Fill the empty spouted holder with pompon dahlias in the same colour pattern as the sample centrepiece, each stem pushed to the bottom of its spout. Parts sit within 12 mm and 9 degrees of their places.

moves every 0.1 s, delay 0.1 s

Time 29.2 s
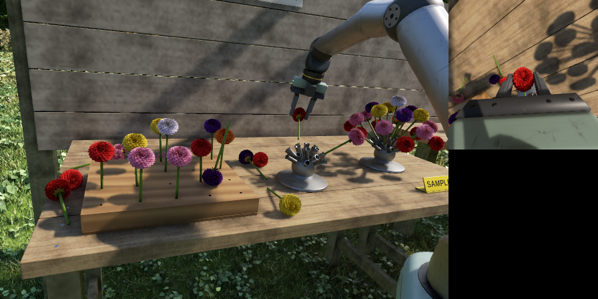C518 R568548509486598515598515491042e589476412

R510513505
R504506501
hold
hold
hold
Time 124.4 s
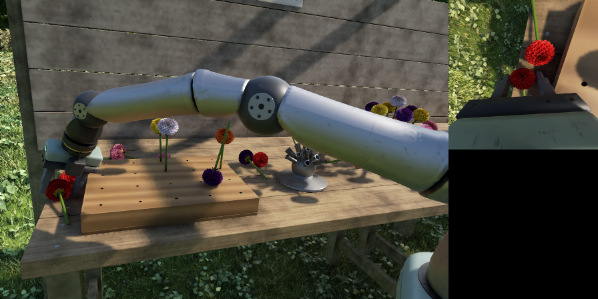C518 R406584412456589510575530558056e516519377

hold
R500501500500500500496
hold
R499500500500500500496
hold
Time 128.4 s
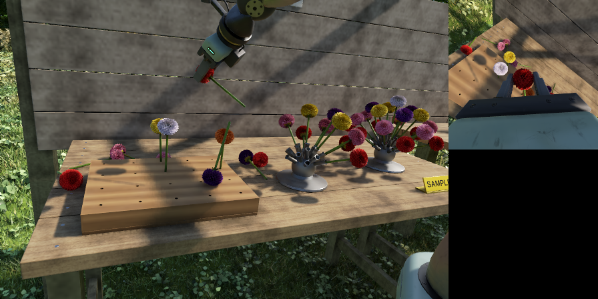C518 R486512437458565563553461575041e584448354

R539533513508482494500
R535538512506483496500
R532541513504484498500
R527545512503484499500
R526546511502485499500
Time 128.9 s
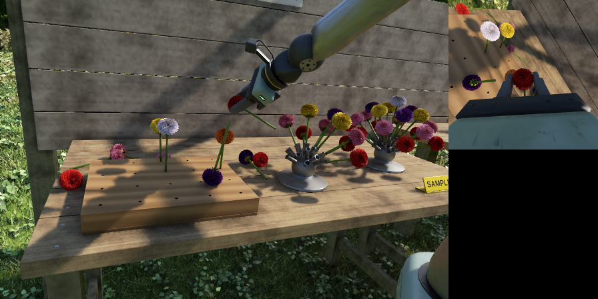C518 R508533446442560556520444581041e591447355

R522541510501487500500
R519535509500490501500
R513524506500493501500
R509513503500496501500
R505505502
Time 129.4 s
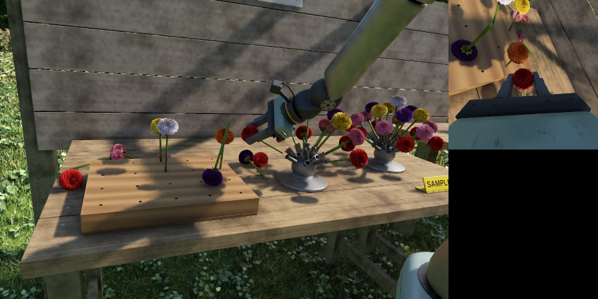C518 R518552450432559544504443582041e583451367

R501502501500499500500
hold
hold
R502500501
R505502502499501501500
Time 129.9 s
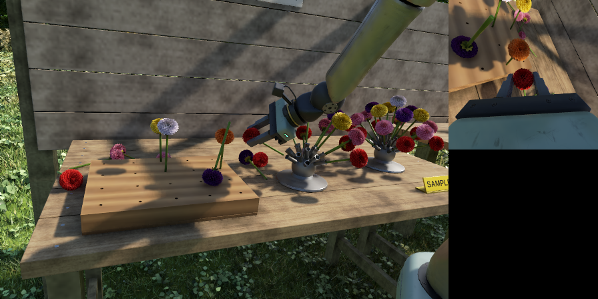C518 R519553451431559543503443582041e582452369

R507504502
R509505503
R511505504
R512506504
R513508504
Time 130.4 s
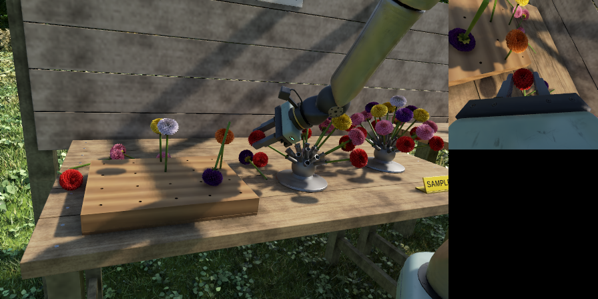C518 R524555453431558543504444583041e582452371

R514508504
R510506503
R505503502
R503502501
hold
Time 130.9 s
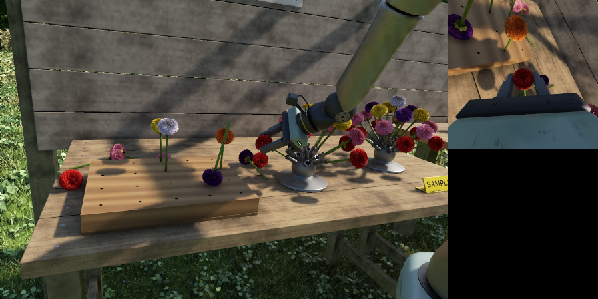C518 R529558454431558543504444582041e581453374

R500500500
hold
R500500500500500500522
R500500500
hold
hold
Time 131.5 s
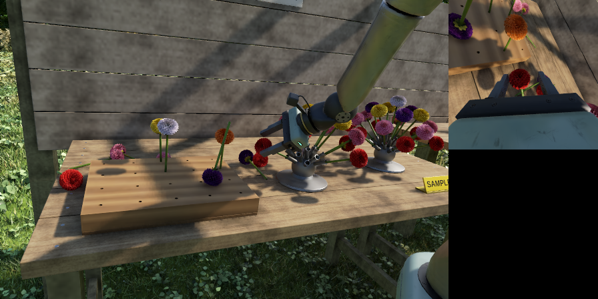C518 R529558454431558543504444583063e581453374

hold
hold
hold
R501499499
R503498498
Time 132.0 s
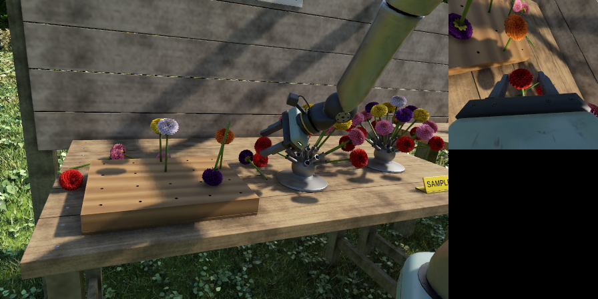C518 R529558454431558543504444583063e581453374

R507494495
R512489493
R515486491500501499500
R515485491499504499500
R509480499497512499500
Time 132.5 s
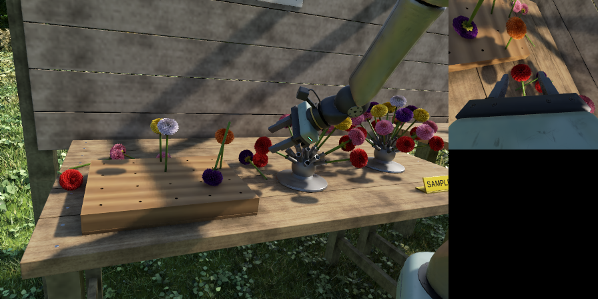C518 R535553451432559544505444583063e587450369

R503476507496520498500
R499475512495524499500
R498474516494526501496
R498476517495527502500
R498478516495527503496
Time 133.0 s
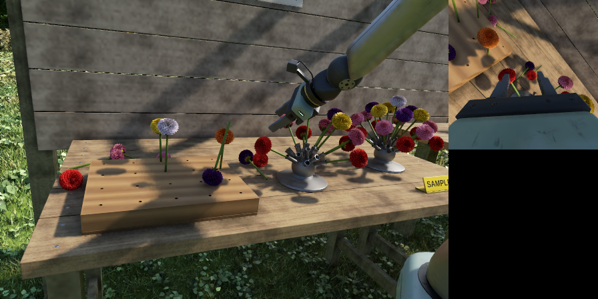C518 R536540457455564562538451578059e595447356

R498482515495527505500
R499484517495527506496
R499486517495527507500
R499490516495527509500
R499493516495527510500
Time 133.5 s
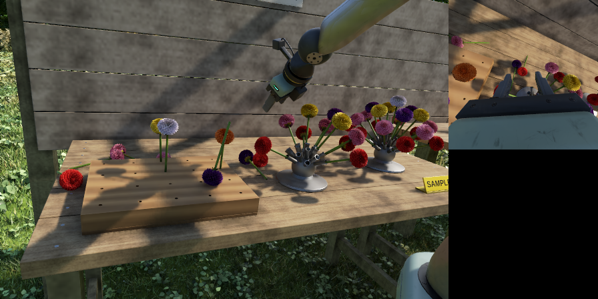C518 R535531465483568571578465552050e591447357

R499496515494527510500
R499498514494526510500
R500500514495526511500
R501503514494526512500e484508519
R500505514493525512500
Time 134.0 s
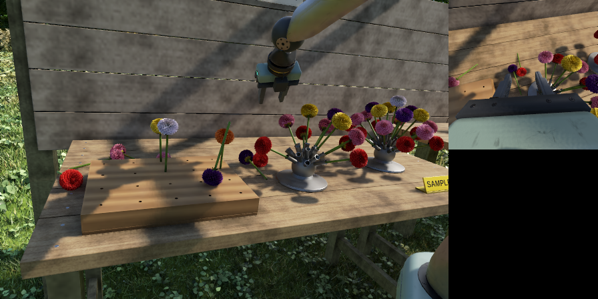C518 R535529473504575566599488508050e580451364

R500507514493525511500
R498508512492525511500
R499510512492525511500
R500512512491525511500
R500514512490525511500
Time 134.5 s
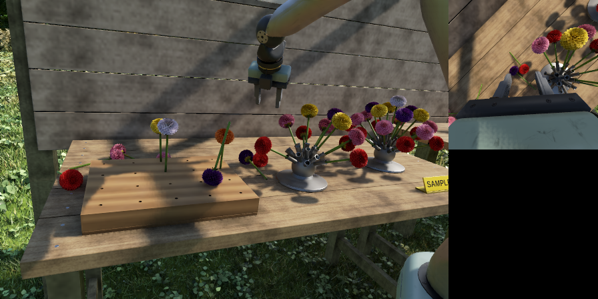C518 R534533479515585551593505465050e570457376

R500515512489524511500
R500516512488524510500
R500518512487524509500
R500520512486523508500
R500521512485523508500
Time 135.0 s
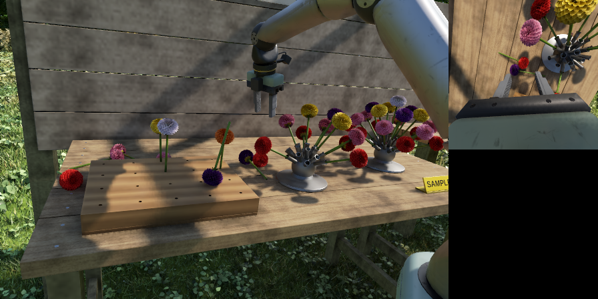C518 R534543487515597519561506421050e564469393

R501524512484523507500
R501527513483521506500
R501529512486516504500
R502529511490511503500
R502523506495506502500
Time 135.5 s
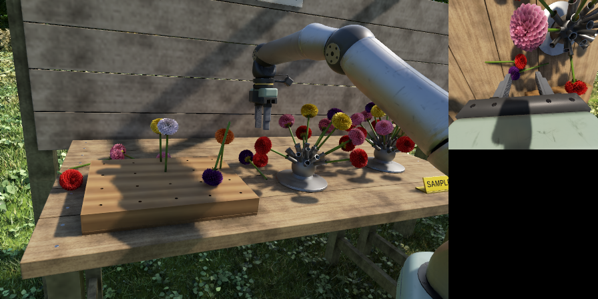C518 R534557493506599486528485405050e563492415

R502517503
R500507500500500500500
hold
hold
hold
hold
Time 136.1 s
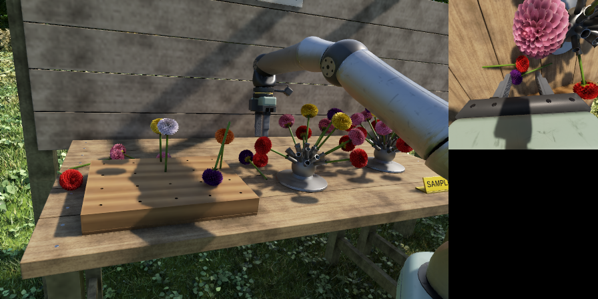C518 R535563494504598483525482405050e564499420

R500507499500500499500
R501515498500500498496
R501523497501500497500
R501527497501500497497
R501527496
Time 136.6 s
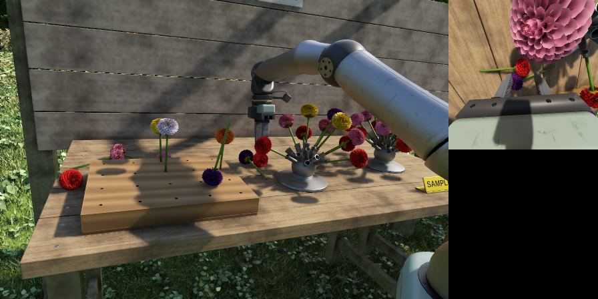C518 R535571493508598484524482405043e562499419

R502524497
R502518497
R501513497
R500507499
hold
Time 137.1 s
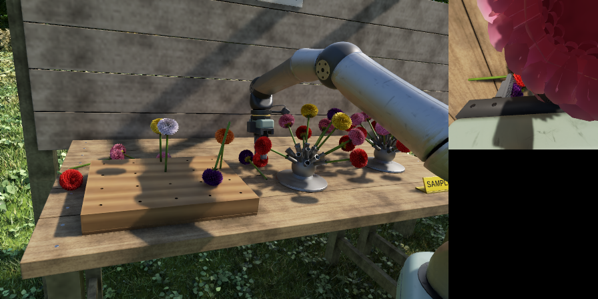C518 R536581492509598484524482405043e560501419

R500500500
R500499500500500500496
R500500500
R500501500500500500496
R500500500
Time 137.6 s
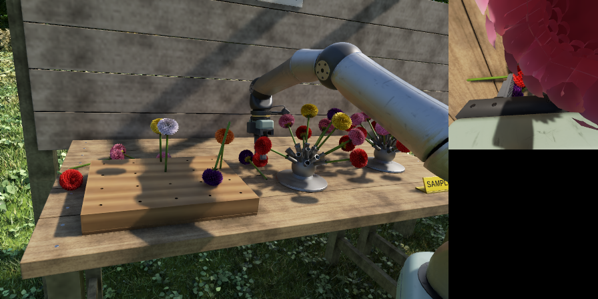C518 R536582492509598484524482405038e560501419

hold
R500498500
R500496500500500500496
R500490500
R500484500
R500480500500500500506
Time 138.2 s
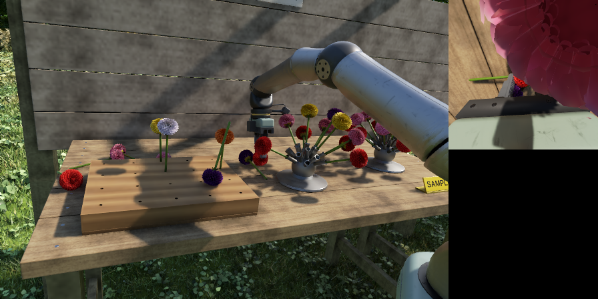C518 R536580492508598484524482405037e561500419

R500479500
R500482500
R501487500500500500506
R501493500
hold
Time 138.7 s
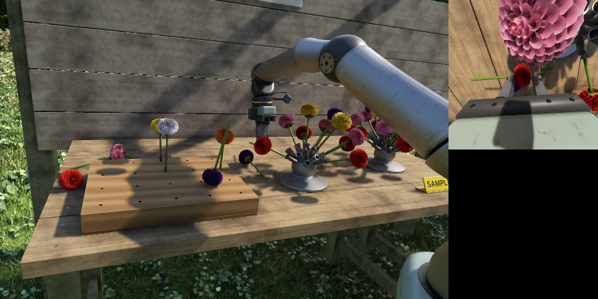C518 R536570492508598484524482405035e562497418

R499500500500500500506
hold
R500500499
R501495495500500500506
R501487489
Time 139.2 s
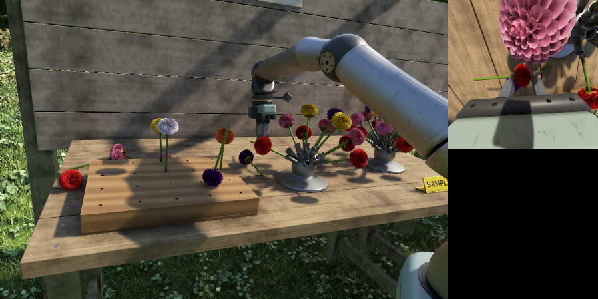C518 R536569492508598484524482405034e562496417

R503476477499500500500
R506469467498499501506
R509465460496498502500
R511465456494498503500
R512468452492498504500
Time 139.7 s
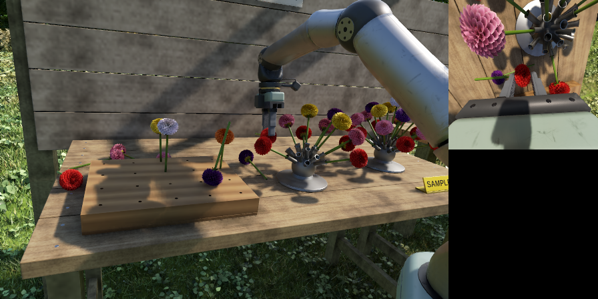C518 R539556478507598481526480406033e565479406

R514471450490499503506
R513475447489501502500
R511480445489503501500
R510487443489506499500
R510494443490510497500
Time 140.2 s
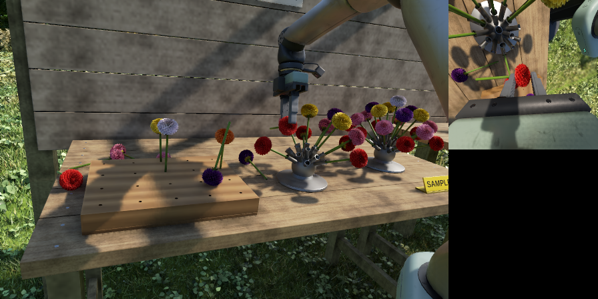C518 R546542453502594467527468409032e575461388

R511504445492514494506
R512513450494517492500
R513519462496518492500
R513521475498516492500
R510517489499512494500
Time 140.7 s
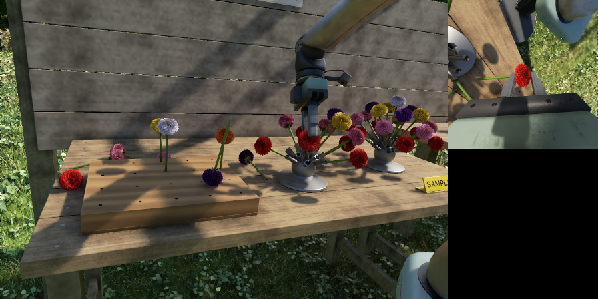C518 R553545422500588453498453412031e582453373

R506511498499507497500
R503505501500503499500
R500502501
hold
R500500500500500500506
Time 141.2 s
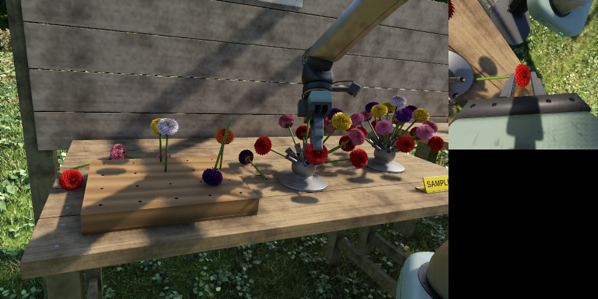C518 R556550419500588453484453413031e582453373

R500500500
R501501502e502501504
R501502505e501502506
R502503507
R502505508
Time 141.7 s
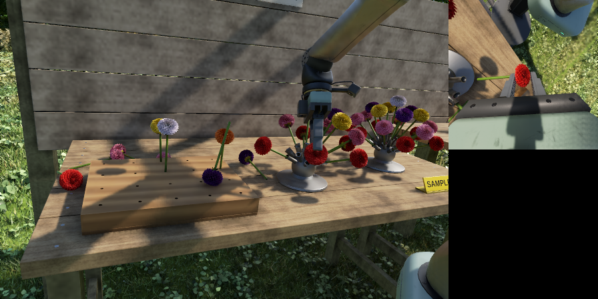C518 R557551420500588453484453413031e582453374

R503506511
R503506513
R503508514
R503508514
R502506511
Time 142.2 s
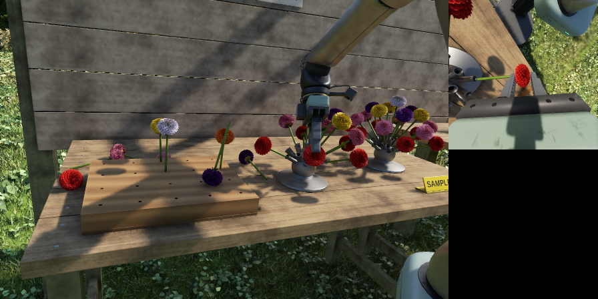C518 R558554427500588453484453413031e580456380

R501503506
hold
hold
hold
R500500500500500500520
hold
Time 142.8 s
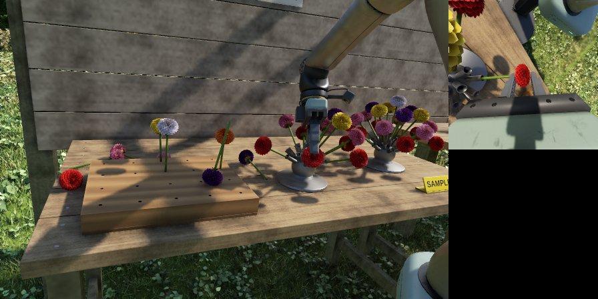C518 R558556430500588453484453413031e579457383

hold
hold
hold
hold
R500499500
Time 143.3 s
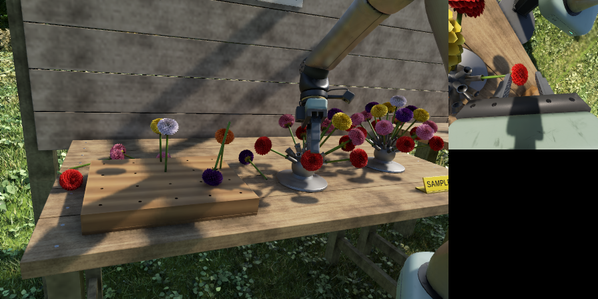C518 R558556430500588453484453413051e579457383

R500498501
R500494503
R501488507
R498484509502500502500
R494483508505501505500
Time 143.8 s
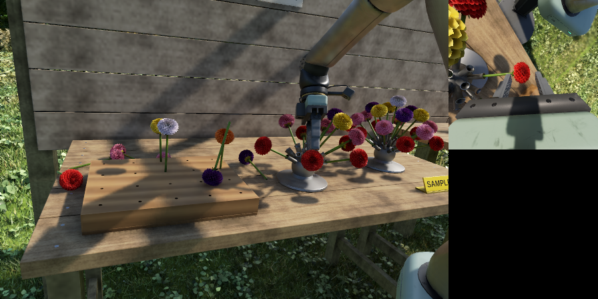C518 R558553431500588453484453413051e579457383

R485483503509502510500
R472483498514504517500
R464484494517507520512
R461484494518511520500
R460485495517514520500
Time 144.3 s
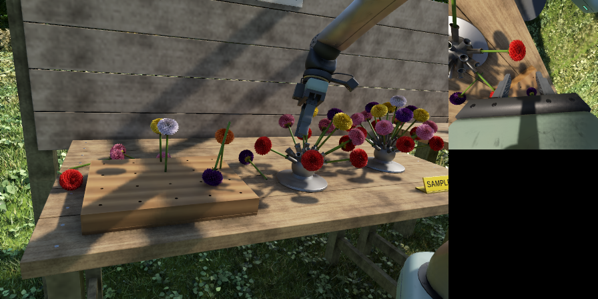C518 R547543432475593472488468406063e587451370

R461486494516517519500
R463488495514519517500
R466489496513521515500
R468491497512522513500
R470493497512523512500
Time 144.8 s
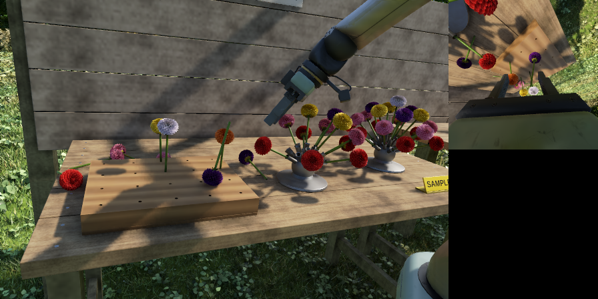C518 R526536429443581512463488408063e599446352

R473495498511524510500
R476496497510524509500
R479497497508522507500
R484500498506519505500
R485501499506520504500
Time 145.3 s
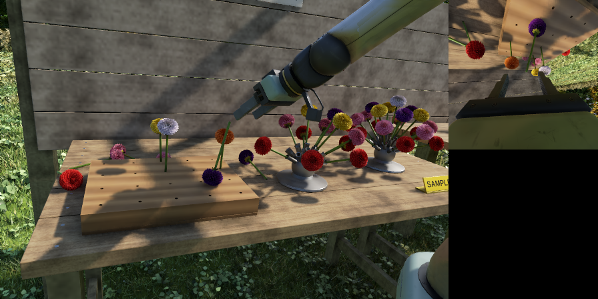C518 R512534427443564552429493430063e601446346

R483501498507523504500
R482503497508525503500
R483505496507527502500
R483507495507527502500
R484510494507528501500e445516513
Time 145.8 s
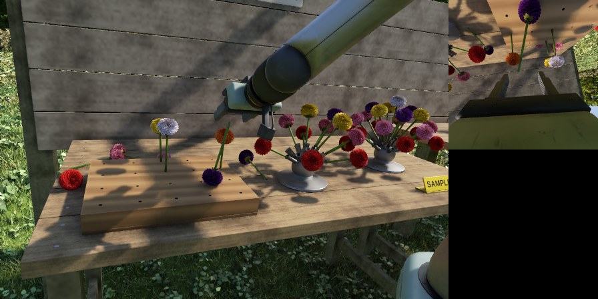C518 R503535425469553579406494467063e586448352

R485512493506529500500
R485515491506529498500
R486518491505529497500
R486521489505529497500
R487525487505529496500
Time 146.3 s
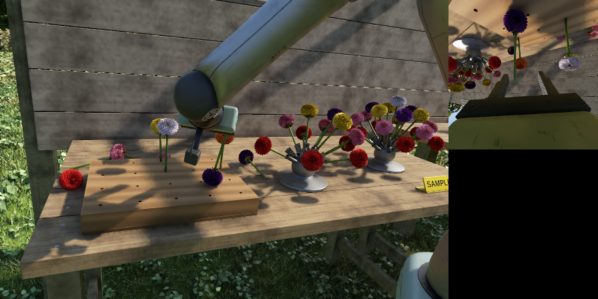C518 R494543420517543589402496521063e554461358

R486530485504528495500
R486533484503524496500
R487536485502518497500
R491531490501511498500
R496522496
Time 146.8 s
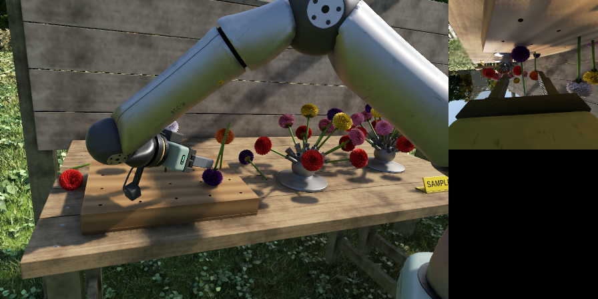C518 R487560412559535573423500563063e526488360

R500512500
hold
R500501501
hold
hold
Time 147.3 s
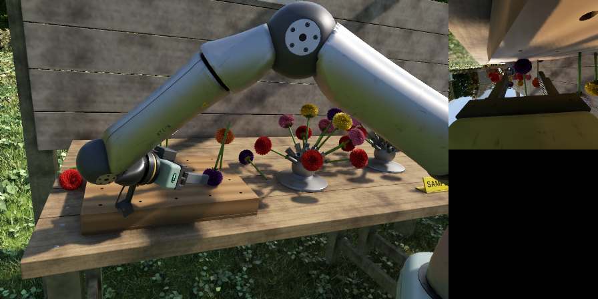C518 R486567411562534570425500566063e522494361

R505502504
R510505510499498501496
R515508515499497501500
R518510517499497501496
R517510518499498500500
